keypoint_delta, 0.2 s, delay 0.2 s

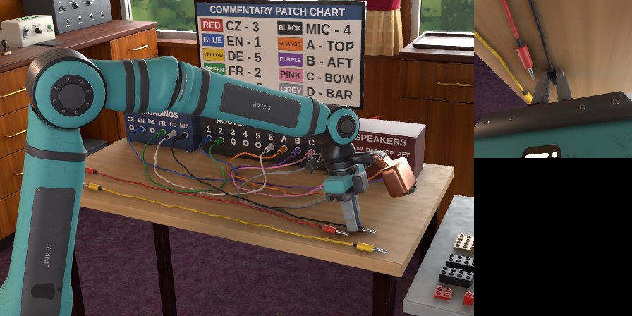R 221 631 1188, 18 98 -12, 54 0 84, 13. Camera 648, -2 36 93, 100 5 0

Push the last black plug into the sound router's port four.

R496491506508499511494499488
